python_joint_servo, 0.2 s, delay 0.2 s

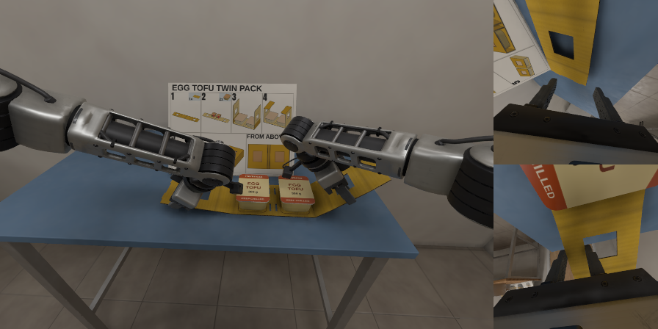R joints 89 10 -99 62 64 -112 133, 549 -184 74, 4 -67 -74, 100 7 0, 35. L joints 106 28 -120 106 63 -95 164, 500 222 80, 42 58 -70, -90 21 -37, 70. Torso joints 326. Base. Camera 128 12 419, 83 11 -55, 13 -99 0
right.servo_j([1.550, 0.177, -1.725, 1.076, 1.117, -1.959, 2.329])
right.gripper.move(0.035)
left.servo_j([1.847, 0.483, -2.094, 1.843, 1.100, -1.663, 2.864])
left.gripper.move(0.070)
torso.move(0.326)
base.move(0.000, 0.000, 0.000)

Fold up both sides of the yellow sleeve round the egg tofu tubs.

right.servo_j([1.589, 0.109, -1.808, 1.032, 1.142, -1.986, 2.326])
right.gripper.move(0.056)
left.servo_j([1.654, 0.847, -2.095, 2.164, 0.342, -1.577, 2.916])
torso.move(0.320)
